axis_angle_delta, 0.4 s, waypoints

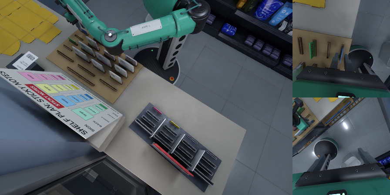R 378 -441 339, 0 1 -100, 0 -100 -1, 110. L 541 -214 55, 0 0 -100, -90 -43 0, 19. Base. Camera 591 595 795, -23 -24 -94, -86 51 8

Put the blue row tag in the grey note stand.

right position: 0.0 0.0 0.0
left position: 0.0 0.0 -1.6; rotation: 0.02 -0.95 -0.31 0.1
base: 0.0 0.0 0.0
